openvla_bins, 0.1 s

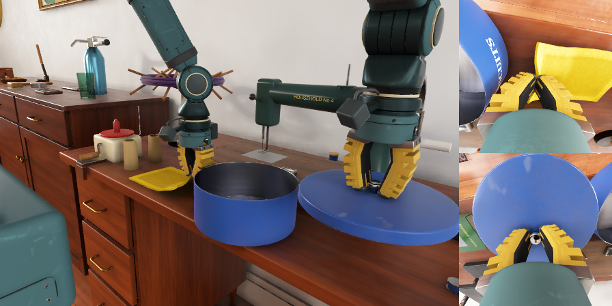R 198 41 422, -2 96 29, -75 -21 63, 14. L -77 42 702, -2 96 29, -74 -21 64, 1. Camera 299, 2 -96 -29

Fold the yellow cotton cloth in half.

128 128 128 128 128 128 10 126 122 128 128 128 128 5
